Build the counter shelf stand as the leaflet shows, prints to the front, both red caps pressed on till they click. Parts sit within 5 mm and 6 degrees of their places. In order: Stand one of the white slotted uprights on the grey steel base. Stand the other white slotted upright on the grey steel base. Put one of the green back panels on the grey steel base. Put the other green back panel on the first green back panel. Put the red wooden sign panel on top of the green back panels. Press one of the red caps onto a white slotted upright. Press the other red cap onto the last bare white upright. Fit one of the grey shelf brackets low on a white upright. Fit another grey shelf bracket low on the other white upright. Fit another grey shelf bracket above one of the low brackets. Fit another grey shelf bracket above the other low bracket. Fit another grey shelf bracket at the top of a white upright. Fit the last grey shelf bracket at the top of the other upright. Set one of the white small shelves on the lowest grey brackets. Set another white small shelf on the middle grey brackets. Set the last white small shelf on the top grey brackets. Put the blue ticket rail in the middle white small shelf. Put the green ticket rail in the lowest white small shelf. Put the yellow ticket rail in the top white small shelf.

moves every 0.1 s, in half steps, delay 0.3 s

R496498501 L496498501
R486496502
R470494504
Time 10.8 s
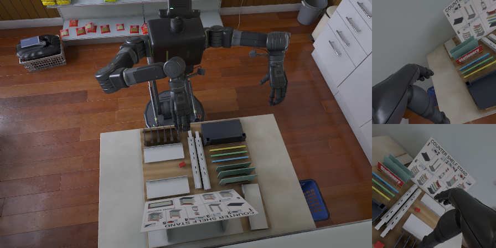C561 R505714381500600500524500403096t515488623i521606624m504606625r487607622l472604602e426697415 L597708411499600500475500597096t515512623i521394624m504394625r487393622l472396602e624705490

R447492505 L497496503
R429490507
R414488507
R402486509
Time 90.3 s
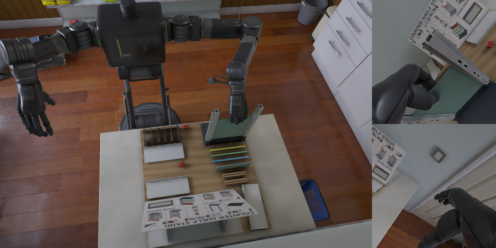C561 R393673353500600500515500401096t515488623i521606624m504606625r487607622l472604602e336673409 L561726387519598495506504600000t514460624i520445625m504448625r488451622l472450609e582686486

Lt500501500i500501500m500501500r500501500
Li500499500m500499500r500499500l500499500
Lt500501500i500498500m500498500r500498500l500498500
Lt500501500i500498500m500497500r500497500l500497500
Lt500502500i500497500m500497500r500496500l500496500
Lt500506500i500495500m500492500r500492500l500491500
Lt500504500r500492500
Lt500503500i501498500r500492500l500493500
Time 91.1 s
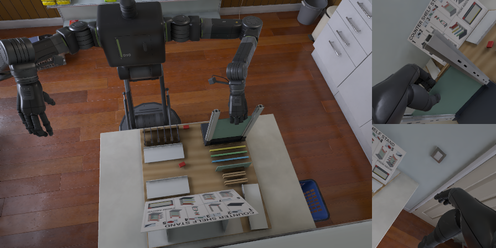C561 R393673353500600500515500401096t515488623i521606624m504606625r487607622l472604602e336673409 L561726387519598495506504600004t514463624i520443625m504445625r488448622l472447609e582686486

Ll500495500
Lr500498500
hold
hold
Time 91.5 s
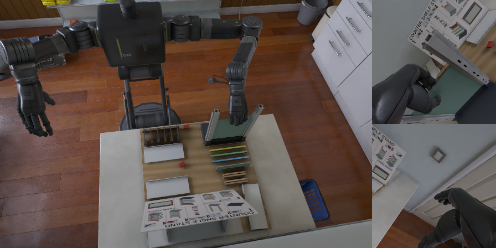C561 R393673353500600500515500401096t515488623i521606624m504606625r487607622l472604602e336673409 L561726387519598495506504600013t514467624i521439625m503439625r488439621l472439609e582686486

L500490500
L500478500
L498460501
L498448501t501501500i500499500
L506450492499504503500
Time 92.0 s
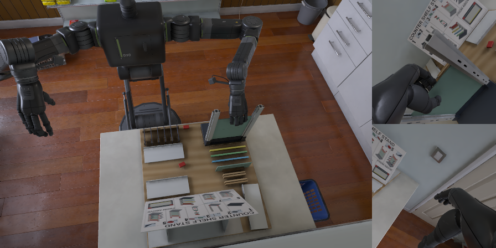C561 R393673353500600500515500401096t515488623i521606624m504606625r487607622l472604602e336673409 L562725387519598495506504600014t514467624i521439625m503438625r488438622l472436609e582686486

L514464479500510506500
L527484462500518513500e497488478
L537502446502526518500e495486466
L545522431504528524500
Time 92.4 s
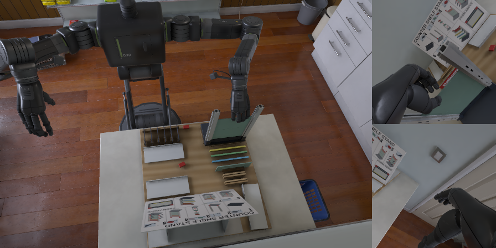C561 R393673353500600500515500401096t515488623i521606624m504606625r487607622l472604602e336673409 L562717385518598494507504600015t515468624i521438625m503438625r488438622l472436609e582684484

L546536417506528525500
L540550411511522522500
L531562410514514518500
L515574419522498510500
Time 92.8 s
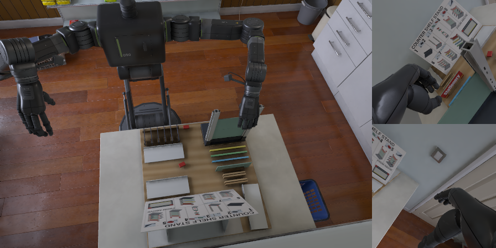C561 R393673353500600500515500401096t515488623i521606624m504606625r487607622l472604602e336673409 L569718374503600495524504597015t515468624i521438625m503438625r488438622l472436609e581682473

L500582429525484498500
L484578446524476484500e459500419
L479574463521474474500
L477566476515478470500
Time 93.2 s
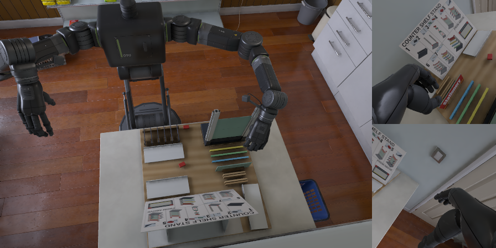C561 R393673353500600500515500401096t515488623i521606624m504606625r487607622l472604602e336673409 L574732356491599508530495595015t515468624i521438625m503438625r488438622l472436609e573684449

L478564484511482469500
L482562489508486472500
L485560492507488477500
L491552497503492484500
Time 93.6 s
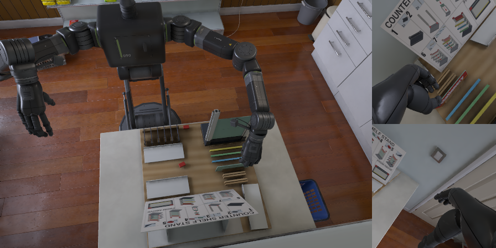C561 R393673353500600500515500401096t515488623i521606624m504606625r487607622l472604602e336673409 L571747349505598521512478597015t515468624i521438625m503438625r488438622l472436609e567684438

L494538500501496491500
L499522503
L499508503499500498500
hold
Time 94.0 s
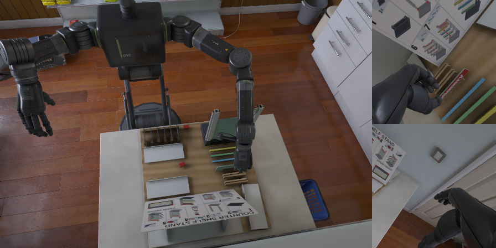C561 R393673353500600500515500401096t515488623i521606624m504606625r487607622l472604602e336673409 L569759348517595526501473596015t515468624i521438625m503438625r488438622l472436609e564687434

hold
hold
hold
hold
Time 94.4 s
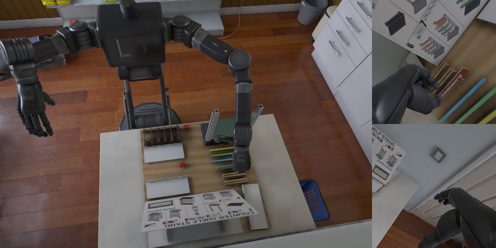C561 R393673353500600500515500401096t515488623i521606624m504606625r487607622l472604602e336673409 L569761348518595526501473596015t515468624i521438625m503438625r488438622l472436609e564687434

hold
L499496504
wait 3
L499508503
L499520503e495506491
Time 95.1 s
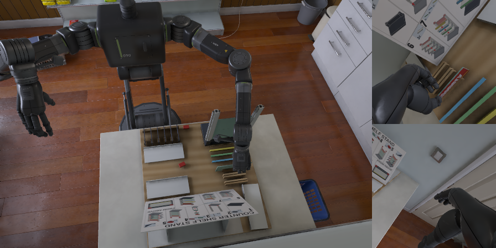C561 R393673353500600500515500401096t515488623i521606624m504606625r487607622l472604602e336673409 L569761348518595526501473596015t515468624i521438625m503438625r488438622l472436609e564687434

L499534503e492510490
L499536503500500500500
L499532503
L499520503
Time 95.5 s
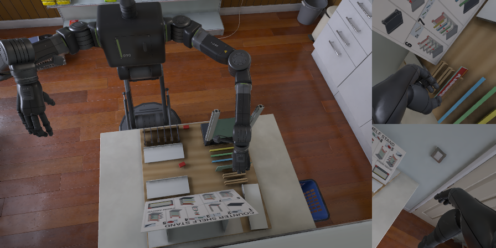C561 R393673353500600500515500401096t515488623i521606624m504606625r487607622l472604602e336673409 L569764348518595526501473596015t515468624i521438625m503438625r488438622l472436609e563688433

L499510503500500500500
L499504503
hold
hold
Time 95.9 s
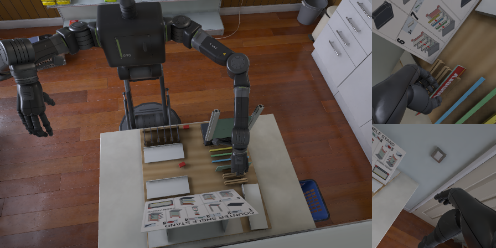C561 R393673353500600500515500401096t515488623i521606624m504606625r487607622l472604602e336673409 L569770348518595526501473596015t515468624i521438625m503438625r488438622l472436609e562691432

Lt500499500i500502500m501503500r500503500l500502500
Lt500497500i500504500m501505500r500505500l500505500
Li500504500m500505500r500505500
Lt500497501i500504500m500505500r500505500l500505500
Lt500497501i500504500m500505500r500505500l500505500
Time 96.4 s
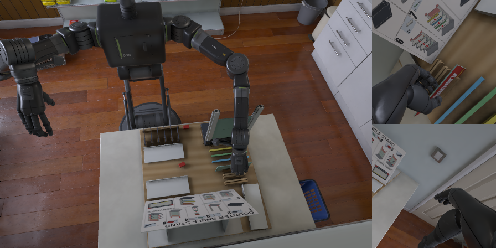C561 R393673353500600500515500401096t515488623i521606624m504606625r487607622l472604602e336673409 L569770348518595527501473596012t515467624i521440625m504441625r488441622l472438609e562691432

Lt500496500i500505500m500505500r500505500l500505500
Lt500494500i500499500m500504500r500504500l500504500
Lt499494500m500501500
Lt500497499i499504499m500502499r500503500l501503500
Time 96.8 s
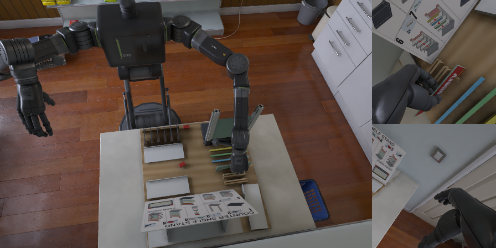C561 R393673353500600500515500401096t515488623i521606624m504606625r487607622l472604602e336673409 L569770348518595526501473596003t516463625i521444626m504447626r487447622l472445609e562691432

Lt501490496i499509498m500504498r500504500l501504500
Lt502484492i499512496m500507496
Lt502481492i499512496m501508496l500502500
Lt501481492i499512496r501503499
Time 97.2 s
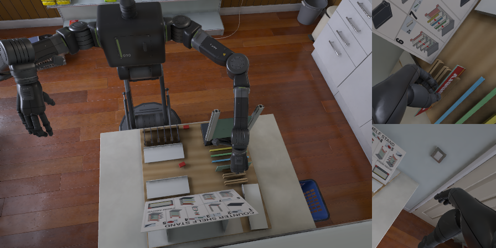C561 R393673353500600500515500401096t515488623i521606624m504606625r487607622l472604602e336673409 L569770348518595526501473596001t515461625i521443626m504447626r487450622l472448609e562691432

Lt501484494i500510496m501506497
Lt500487495i500508497m500505498
Lt501485494i500509496r500502499
Lt501482493i499510496m500506497
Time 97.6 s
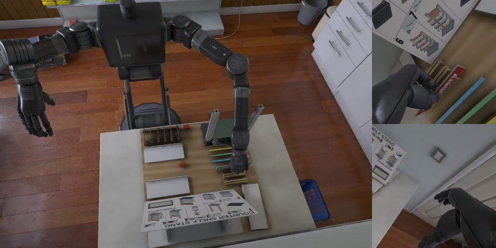C561 R393673353500600500515500401096t515488623i521606624m504606625r487607622l472604602e336673409 L569770348518595526501473596000t516460624i520445626m504448625r488453622l472451609e562691432

Lt501480492i499511496
L499494503
L499488503t501481492
L499478503i500512495r501503499
L499468503t500487495i500509497m501505498r500502499
L499456503
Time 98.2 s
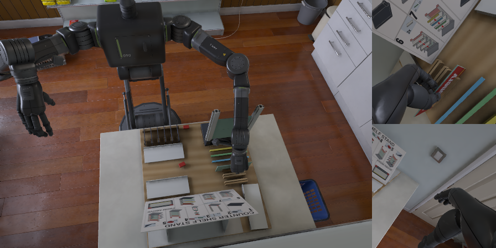C561 R393673353500600500515500401096t515488623i521606624m504606625r487607622l472604602e336673409 L569769348518595526501473596000t516460624i521445626m504449625r487453622l472451609e562690432

L499446503i499508497
L499444504m500504498
L499446504498500501500
L499438511494500500500e516468524
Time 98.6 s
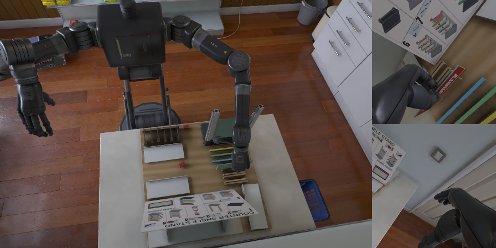C561 R393673353500600500515500401096t515488623i521606624m504606625r487607622l472604602e336673409 L569762348518595526501473596000t516460624i521446626m504449625r487453622l472451609e564687434

L497424518487502500500e523460539
L494408527481502500500
L495398535477502499500
L495392542472500499500
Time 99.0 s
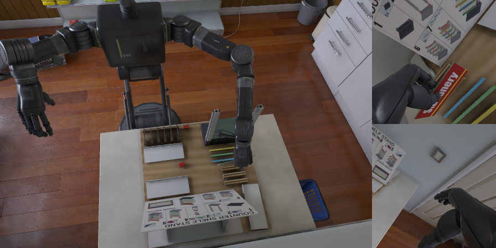C561 R393673353500600500515500401096t515488623i521606624m504606625r487607622l472604602e336673409 L569749350518596522501477597000t516460624i521445626m504449625r487453622l472451609e567681439

L495390548470500497500t499485494i499510496m500504498
L494394551468500498500t500483494i499511496m500505498r501502499
L495394554468502498500t500481492i499512495m501505497
L494398559466500499500
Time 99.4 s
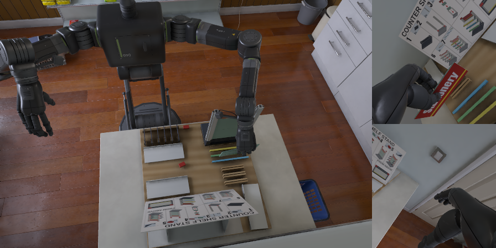C561 R393673353500600500515500401096t515488623i521606624m504606625r487607622l472604602e335673409 L568729357520598503502496600000t516460624i521446626m504449625r487453622l472451609e576676456

L493400563466500499500t500482493
L491404568468500498500
L488408573470500497500
L485420576472500497500
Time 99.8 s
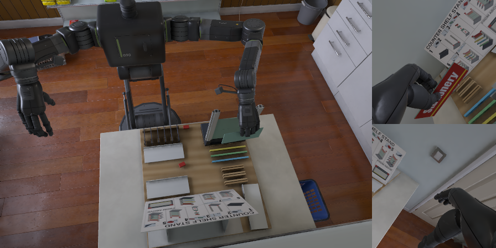C561 R393673353500600500515500401096t515488623i521606624m504606625r487607622l472604602e336673409 L567708367521596479502521598000t516460624i521446626m505449625r487453622l472451609e581678475

L485432575474500498500
L485448568480500498500
L487466561484500497500
L487484551489500497500e491532543
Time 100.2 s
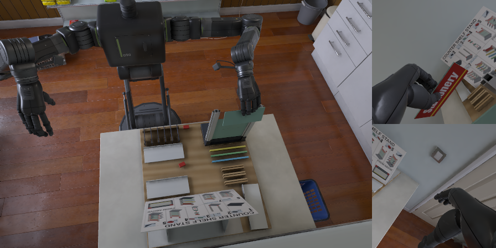C561 R393673353500600500515500401096t515488623i521606624m504606625r487607622l472604602e336673409 L564691381523589460503541591000t516460624i521446626m505449625r487453622l472451609e582684491

L491500537e491530530
L494506521t499484494i499511496m500505498
L496502508500502500500t499488496i499509497m500504499
hold
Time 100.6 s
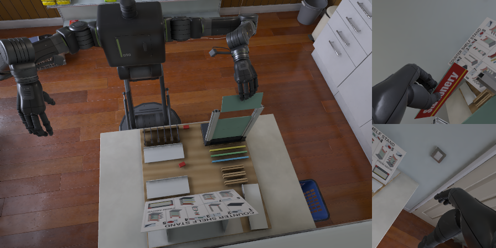C561 R393673354500600500515500401096t515488623i521606624m504606625r487607622l472604602e336673409 L562687392525585453503548588000t516460624i521446626m505449625r487453622l472451609e581691501

hold
Lt499487495
hold
hold
hold
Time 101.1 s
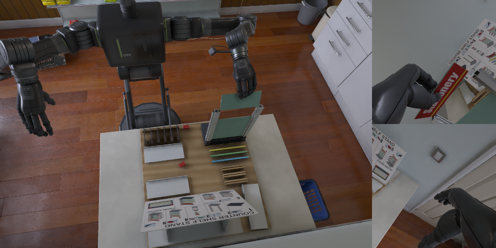C561 R393673353500600500515500401096t515488623i521606624m504606625r487607622l472604602e336673409 L562688393524585452504548587000t516460624i521446626m505449626r487453622l472451609e580692502

L499500498
hold
hold
hold
L494500502494506489500
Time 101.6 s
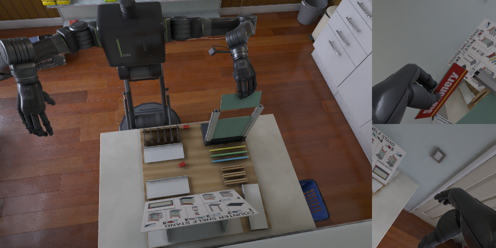C561 R393673353500600500515500401096t515488623i521606624m504606625r487607622l472604602e336673409 L562688392524585452504548588000t516460624i521446626m505449626r487453622l472451609e580692502

L492500501491510480500
L494500502494508481500
hold
hold
hold
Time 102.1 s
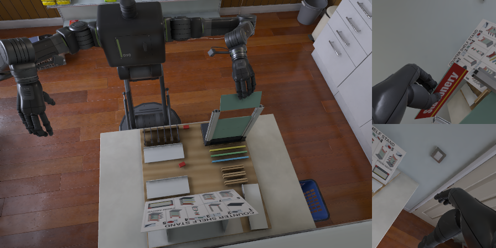C561 R393673353500600500515500401096t515488623i521606624m504606625r487607622l472604602e336673409 L561688392529580448512551585000t516460624i521446626m505449626r487453622l472451609e580693503

L498500501
L499504503
L497508505498502501500
L498508507
L496506506
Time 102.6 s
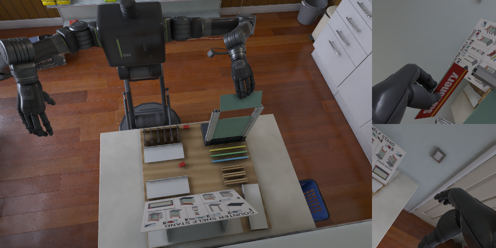C561 R393673353500600500515500401096t515488623i521606624m504606625r487607622l472604602e336673409 L561688393530580448513551585000t516460624i521446626m505449626r487453622l472451609e580693504

L493504504
L492504503
L495504504
L498502501502500499500
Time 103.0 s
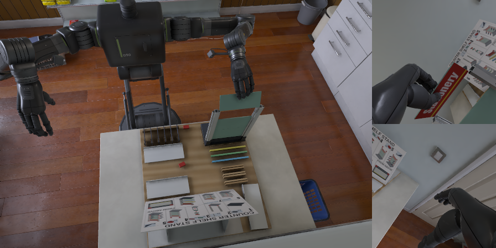C561 R393673354500600500515500401096t515488623i521606624m504606625r487607622l472604602e336673409 L561690394530579447514552585000t516460624i521446626m505449626r487453622l472451609e579695506

L501498496509498501500
L503494489518498504500
L501492485525500506500
L501492483527500506500
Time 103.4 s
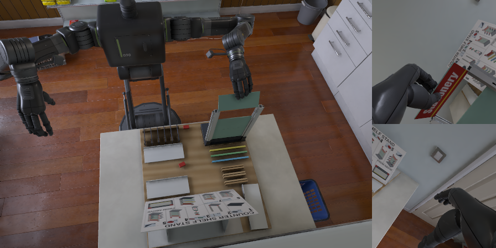C561 R393673354500600500515500401096t515488623i521606624m504606625r487607622l472604602e336673409 L560691394530580448514551585000t516460624i521446626m505449626r487453622l472451609e579694505

L501492483527500504500
L501494485525500505500
L501496485524500503500
L499496485524500503500t498488496i499510496m500504497r500501499
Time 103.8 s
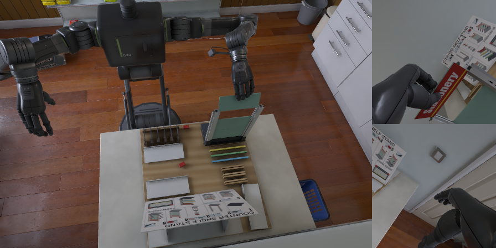C561 R393673353500600500515500401096t515488623i521606624m504606625r487607622l472604602e336673409 L561690392527588460512538592000t516460624i521446626m505449626r487453622l472451609e581689498

L499496485524500503500
L502498487524500503500
L502502487522500503500
L502504487522500503500
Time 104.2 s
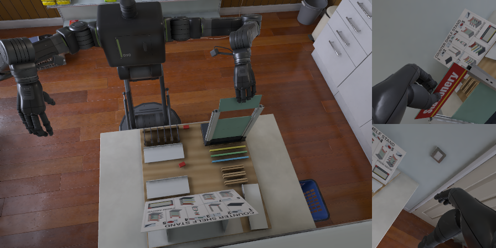C561 R393673353500600500515500401096t515488623i521606624m504606625r487607622l472604602e336673409 L561690389524594478511520597000t516461624i521446626m504449626r487453621l472451609e582681487

L502504487520500504500
L499502492513500502500
Le498490494
hold
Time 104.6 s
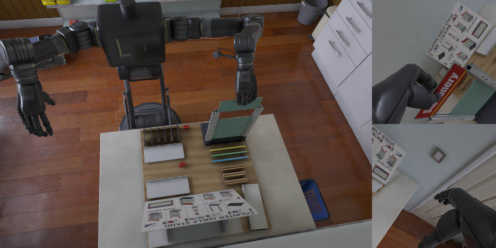C561 R393673353500600500515500401096t515488623i521606624m504606625r487607622l472604602e336673409 L562691387522597493511504599000t515461624i521446626m504449625r487453621l472451609e581676479

hold
hold
hold
L500512500500498500500
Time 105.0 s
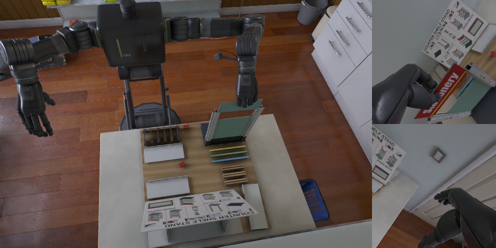C561 R393673353500600500515500401096t515488623i521606624m504606625r487607622l472604602e336673409 L562691386521598497511500599000t515461624i521446626m504449625r487453621l472451609e581674478

L501526502503496501500
L501542502m500503499r501501500
L500550500
L500550500
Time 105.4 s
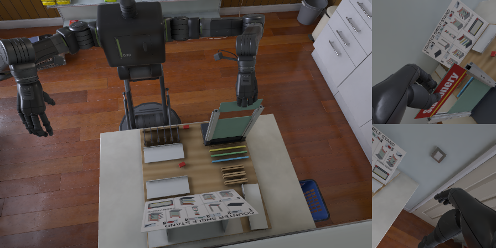C561 R393673353500600500515500401096t515488623i521606624m504606625r487607622l472604602e336673409 L562693386521598498510500599000t515461624i521446626m504449625r487453621l472451609e581675479

L498542501
L498532501
L499520503
L499510503
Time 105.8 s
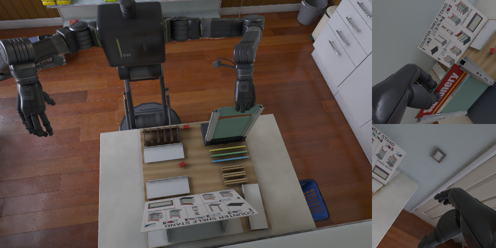C561 R393673353500600500515500401096t515488623i521606624m504606625r487607622l472604602e336673409 L562703386521598499509499600000t515461624i521446626m504449626r488452622l472451609e581678481

hold
hold
Lt499491497i500507498m500502499
Lt500497499i500502499m500501499r500501500
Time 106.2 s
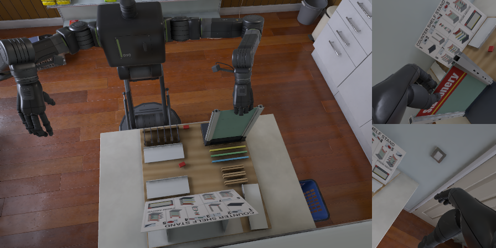C561 R393673353500600500515500401096t515488623i521606624m504606625r487607622l472604602e336673409 L562707386521598498509500600000t515461624i521446626m504449626r488453622l472451609e582679481

Lt500501500i500499500m500499500r500499500l500499500
Lt500501500m500499500r500498500l500498500
Lt500502500i500498500m500498500r500497500l500497500
Lt500502500i500498500m500497500r500497500l500497500
L498498501t500506500i500495500m500493500r500493500l499493500
Li500495500m500492500r500487501l500489500
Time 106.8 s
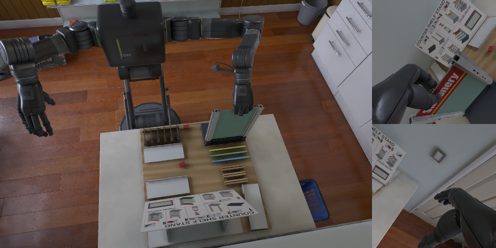C561 R393673353500600500515500401096t515488623i521606624m504606625r487607622l472604602e336673409 L562707386521598499509499600002t516463625i521444626m504448626r488451622l472449609e582679481

Lt500503500r500490500l500491500
Ll500494500
hold
Ll500499500
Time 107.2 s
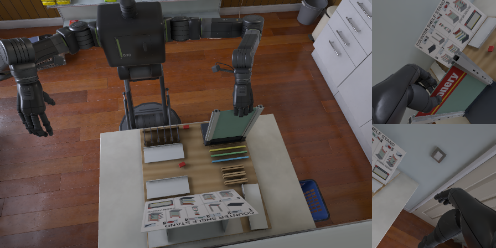C561 R393673353500600500515500401096t515488623i521606624m504606625r487607622l472604602e336673409 L562707386521598499509499600014t515468625i521439626m504440626r488439622l472439609e582679481

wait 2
L498490501
L498480501
L498464501
L499458503
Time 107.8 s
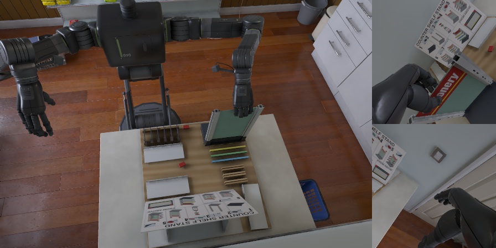C561 R393673353500600500515500401096t515488623i521606624m504606625r487607622l472604602e336673409 L562707386521598499509499600015t516468625i521438626m504439626r488438622l472436609e582679481

L499470503
hold
hold
hold
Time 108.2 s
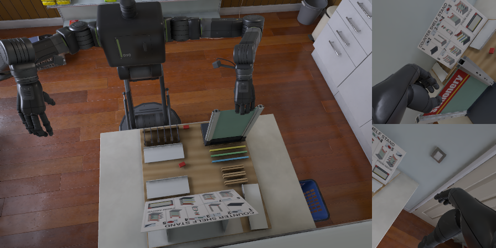C561 R393673353500600500515500401096t515488623i521606624m504606625r487607622l472604602e336673409 L562700386521598498509500600015t516468625i521438626m504439626r488438622l472436609e581678480

L498498501t499501500i500498500
Lt499510502i501487502m500493501r500504497l501501500
Lt499526502i501474502m500478503r501518483l504511494
Lt500537499i502463499m501464501r502522466l508525477
Lt501534496i502472497m502465498r503515453l506522462
Li501482496m502476497r501503465l502511459
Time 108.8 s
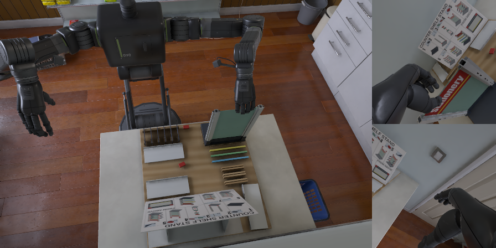C561 R393673353500600500515500401096t515488623i521606624m504606625r487607622l472604602e336673409 L562700386521598499509499600026t515474626i522430627m504435626r488441620l473437609e581677480

Lr500498482l500500477
Ll499498492
Lr500500498l500499497
Lr500500498l500500498
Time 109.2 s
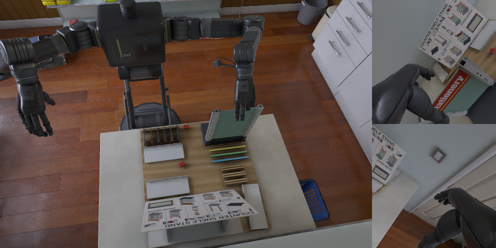C561 R393673353500600500515500401096t515488623i521606624m504606625r487607622l472604602e336673409 L562700386521598499509499600096t515511623i523397625m506395626r490460570l479462565e581677480

R499492503 L498492501
R499478503e502484499 L499478503l500500499e502502493
R499462503e504470499 L499460503e502498487
R498454501e504460499 L501454502e501496483
R498460501e502462499 L500458500e501496483
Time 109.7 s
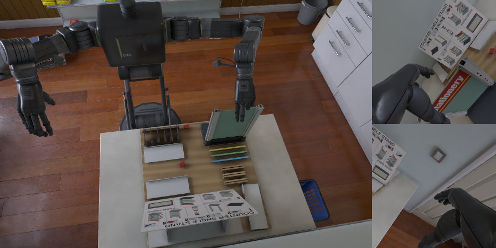C561 R393672353500600500515500401096t515488623i521606624m504606625r487607622l472604602e336672409 L562699386521598499509499600096t515512623i523394624m506393626r490459566l479461560e581678479

R500470500e500472500 L497470499e499504484
R500488500 L497486499e498512488
L498498501e497516492
hold
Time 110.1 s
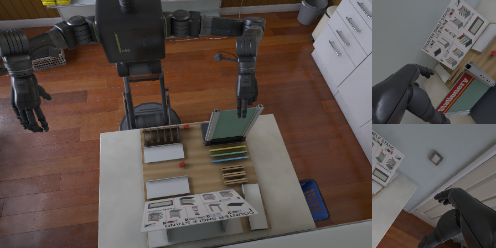C561 R393663354500600500515500401096t515488623i521606624m504606625r487607622l472604602e337664408 L562691386521598498509500600096t515513623i523394624m506393626r490459566l478461560e581677476

hold
hold
hold
hold
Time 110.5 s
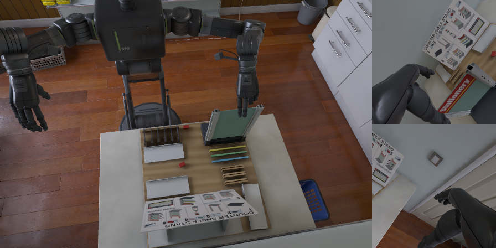C561 R393663353500600500515500401096t515488623i521606624m504606625r487607622l472604602e337664408 L562690386521598499509499600096t515513623i523394624m506393626r490459566l478461560e581679475

L492502490500498500500t500490502i500504502m500505500
L484508476499496503500t500484502i500510501m500510500
L474516458499494504500t500484501i500512501m500511500
L465524446499492504500t500488500i500512500m500511500
L453536435499490504500t499489500i500511500m500511500
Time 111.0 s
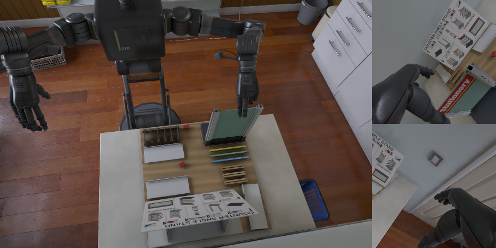C561 R393663353500600500515500401096t515488623i521606624m504606625r487607622l472604602e337664408 L561691385521598499508500600096t515507624i523397625m506396626r490459566l478461560e581679472

L445546428497490505500t499487500i500511500m500512500
L437554430497488505500t500485500i500511500m500512500
L435562437497488503500i500511500m500512500
L432570453495488504500t500498500i500511500m500512500
